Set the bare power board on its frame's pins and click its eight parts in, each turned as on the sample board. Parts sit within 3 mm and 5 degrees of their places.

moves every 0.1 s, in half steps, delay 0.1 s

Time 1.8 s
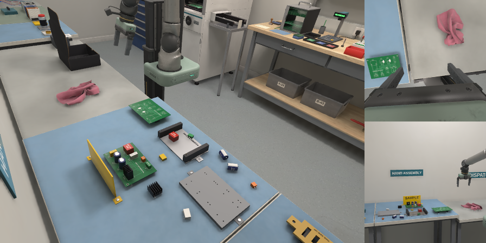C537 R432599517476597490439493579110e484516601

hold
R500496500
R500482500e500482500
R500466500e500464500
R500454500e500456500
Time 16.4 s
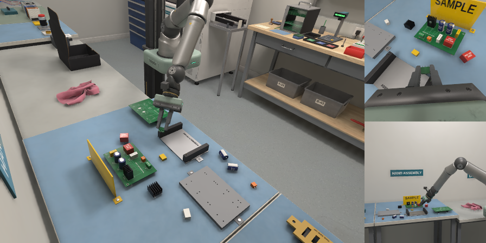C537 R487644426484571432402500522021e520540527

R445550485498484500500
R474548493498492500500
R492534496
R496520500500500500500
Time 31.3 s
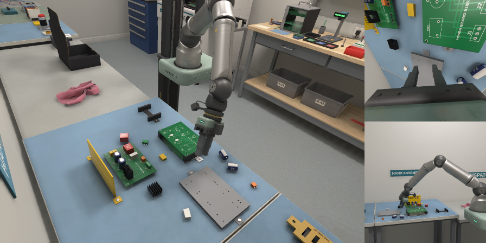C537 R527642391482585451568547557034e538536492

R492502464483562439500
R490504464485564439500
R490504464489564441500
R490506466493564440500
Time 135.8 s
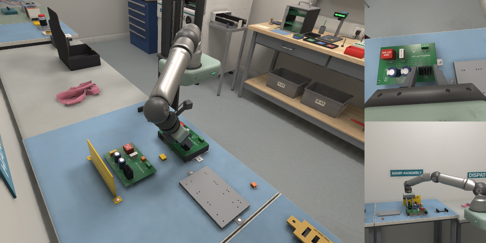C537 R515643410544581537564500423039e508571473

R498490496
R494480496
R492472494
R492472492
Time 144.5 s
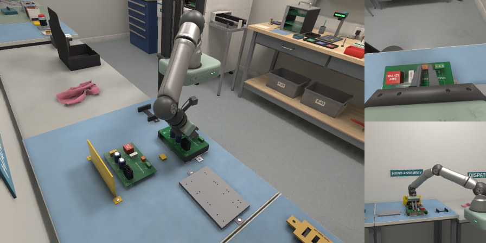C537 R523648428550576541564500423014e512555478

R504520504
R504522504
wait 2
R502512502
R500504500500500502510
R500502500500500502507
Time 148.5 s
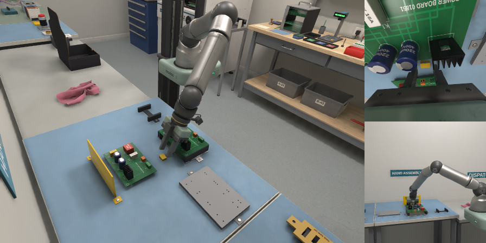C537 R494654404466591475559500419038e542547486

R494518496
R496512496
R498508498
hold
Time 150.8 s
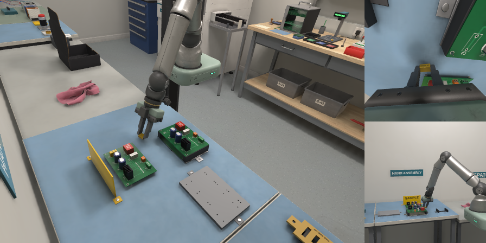C537 R469656429476591465582500442025e509528494

hold
hold
hold
R500500498500500500510
R500500498500500500506
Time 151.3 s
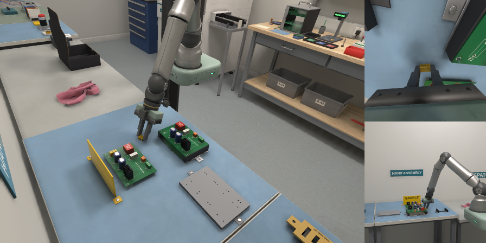C537 R469658429476591465582500443025e507529493

hold
hold
R502494502
R502482504
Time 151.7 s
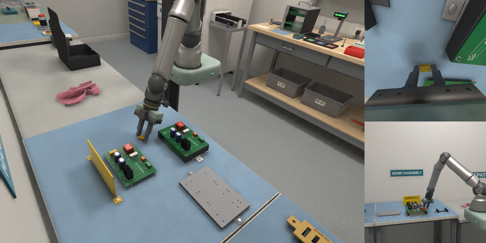C537 R469658429476591465582500443031e507529493

R504474506
R504470508
R504476506
R502488502
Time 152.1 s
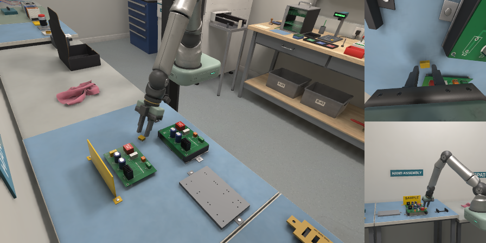C537 R470653430476591465582500443031e509526496

R500498500
hold
hold
R502500502486500509507
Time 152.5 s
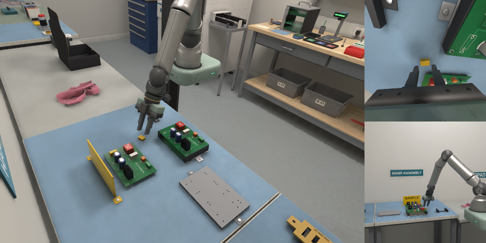C537 R470651431476591465582500443031e509525497

R504498504475500517500
R504500508467500524500
R504504506463502526500e549522479
R504510506467502524500
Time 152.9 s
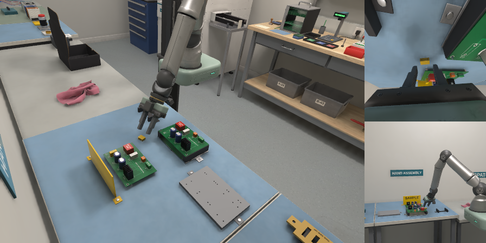C537 R471652431464578449582500443038e516525496

R502512506475500519500
R500508504485500511500
R500502500494500504500
hold
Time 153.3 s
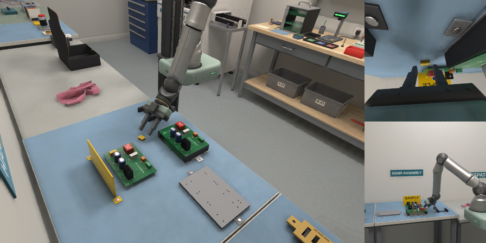C537 R471653432456565438582500442038e522531491

hold
R496510494
R491518488
R491518486
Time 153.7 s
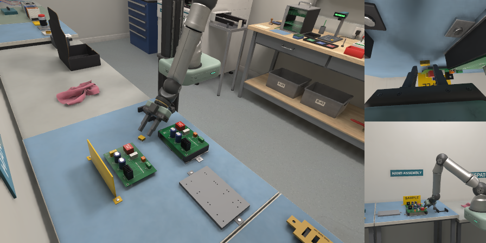C537 R471655431456564437582500442038e522532491

R491514488
R494510494
R498506496
hold
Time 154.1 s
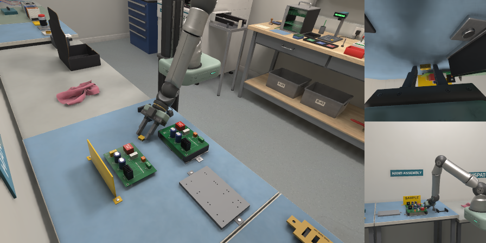C537 R469657429456564437582500442038e521536488

hold
R500500500500500500462
hold
hold
hold
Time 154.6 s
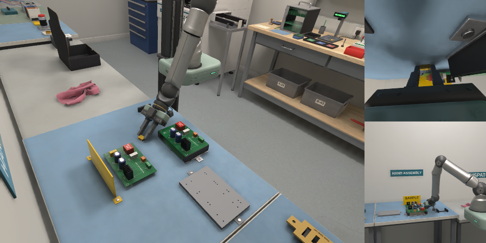C537 R469658429456564437582500442025e521536488

hold
hold
R500474500
R502450500500502496500
R512438501494516472500
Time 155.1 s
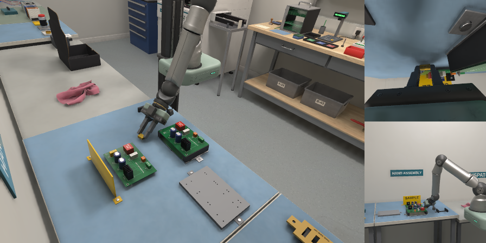C537 R469654429456564437582500442025e521534489

R524440505489530449500
R530452506486540435500
R534470504486544431500
R534482502488546431500
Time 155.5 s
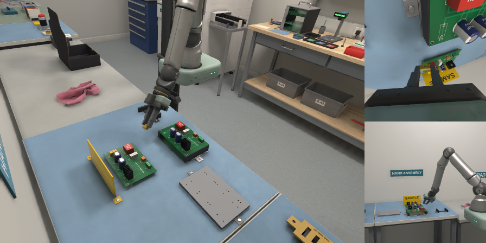C537 R474643430466573441564471428025e512520501

R532486504490546430500
R532490504494544432500
R530494504496542434500
R532498504500542434500
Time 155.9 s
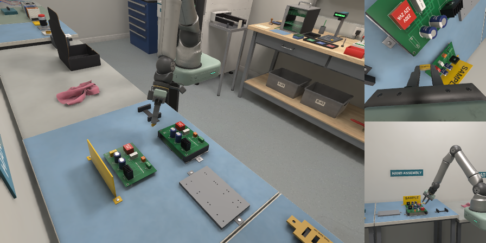C537 R481640431486581444513445417025e494515511

R530500504502544434500
R532502504506544430500
R532506504510542427500
R530512504516540425500
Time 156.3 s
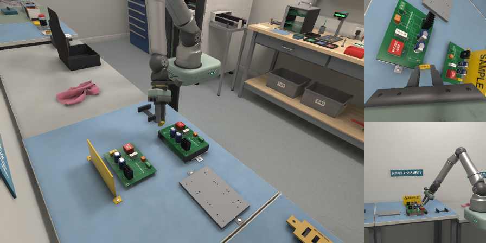C537 R489640433513584447453458422025e475518518

R530516502518538427500
R522522503515526445500
R514526501510514467500
R508520502505506486500
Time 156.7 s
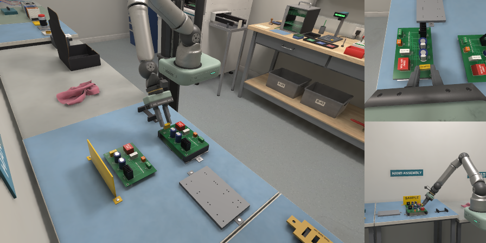C537 R494643433537579450425493434025e456529521

hold
hold
R500500500500500500500
hold
hold
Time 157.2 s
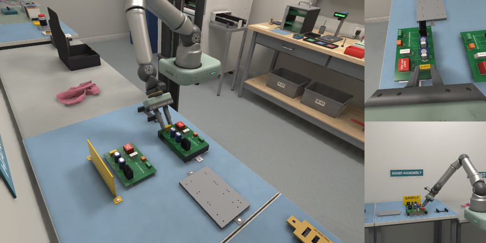C537 R495646434541577451423500436025e453533520

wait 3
R500504500
R502508500
R502508500
R500506500
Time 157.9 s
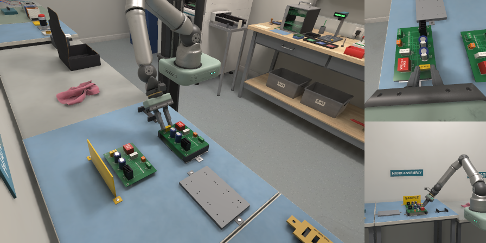C537 R495646434541577451423500436025e453533520

R500506500
R500506500500500500500
hold
hold
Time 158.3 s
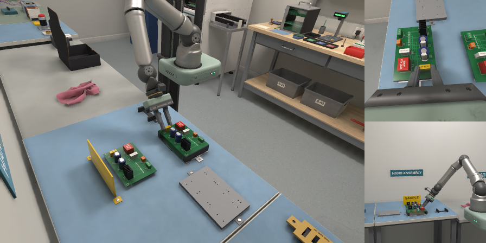C537 R495647434541577451423500436025e452534520

R500510500
R500512500
R500512500
hold
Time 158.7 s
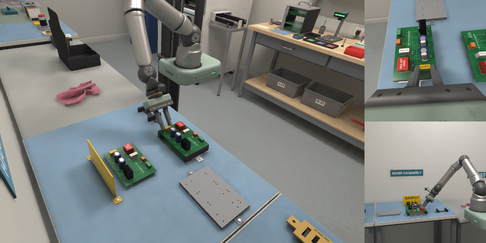C537 R495647434541577450423500436025e451535520

hold
R502518498
R504524496
R504524496
R504528496
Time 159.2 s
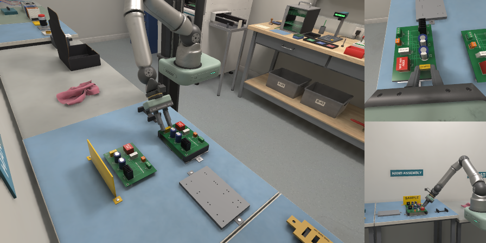C537 R495648433541576450423500436025e450536520

R506532494
R506534494
hold
hold
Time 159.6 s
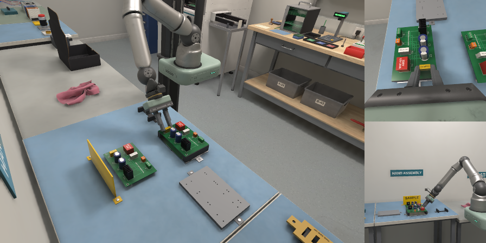C537 R495648433542575449423499436025e449538520

R502518498
R500506500506500504510
R500502500504500502506
hold
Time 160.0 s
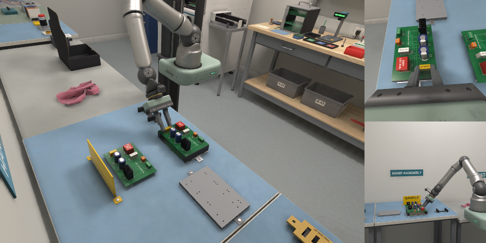C537 R495648433541576450423500436031e450536520

hold
R500498502
R496490504
R494480506
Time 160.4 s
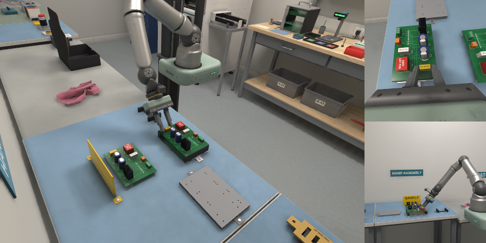C537 R495648433541577451423500436031e451536520

R492472508
R493472510
R496484506
R500496502
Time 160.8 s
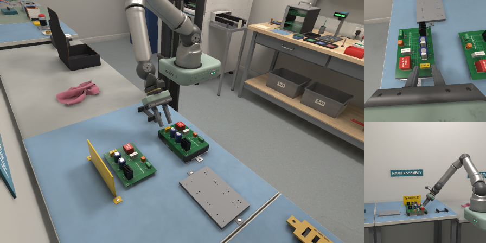C537 R494643435541577451423500436031e453531523

hold
hold
R496482506
R495460512500500500540
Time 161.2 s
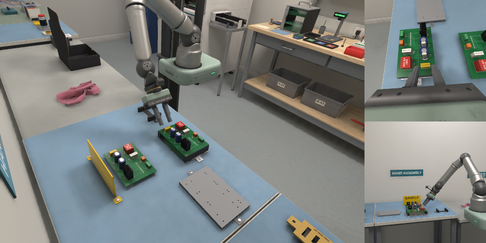C537 R494642435541577451423500436031e453530523

R507434518498498498540
R521422519496496496540
R527430521
R525448517498496498500
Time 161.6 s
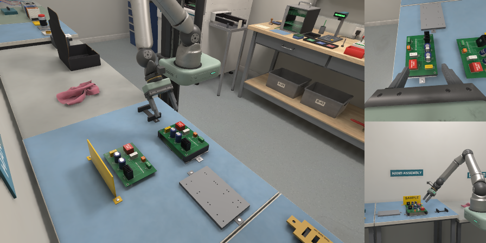C537 R495629439543575450424500435080e459520531

R515472509
hold
hold
hold
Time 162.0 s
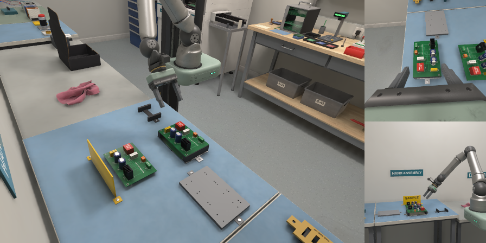C537 R498622441544575450425500433080e463515535

hold
hold
hold
hold
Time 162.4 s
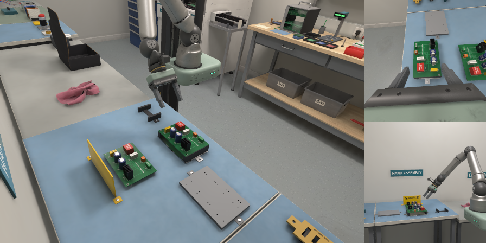C537 R498622441544575450425500433080e463515535

hold
hold
hold
hold
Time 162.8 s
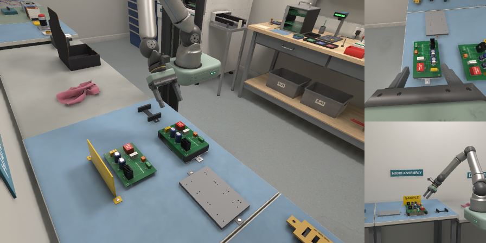C537 R498622441544575450425500433080e463515535

done
